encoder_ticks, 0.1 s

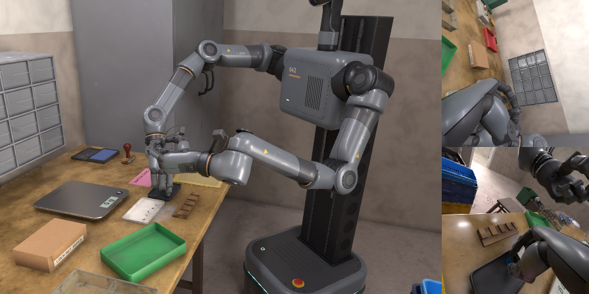R joints 94 32 -129 62 4 34 93, 648 1 30, 0 0 -100, 25 97 0, 5, tips 17 31 123, 25 61 125, 6 44 75, -13 40 67. L joints 24 13 0 95 79 -51 63, 680 71 218, 5 -96 26, -94 5 35, 1, tips 16 -33 107, 25 -56 109, 6 -45 64, -14 -43 57. Torso joints 508. Camera 971 878 531, -47 -80 -36, -87 49 4
3123,2410,578,2748,2089,2436,3109,5,17,31,123,25,61,125,6,44,75,-13,40,67,2324,2192,2051,3124,2949,1471,2764,1,16,-33,107,25,-56,109,6,-45,64,-14,-43,57,508

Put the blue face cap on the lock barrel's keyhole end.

3119,2408,579,2747,2089,2433,3107,5,17,31,123,25,62,125,6,44,75,-13,40,67,2324,2192,2051,3124,2949,1471,2763,0,18,-37,106,25,-52,107,6,-45,64,-13,-43,57,508
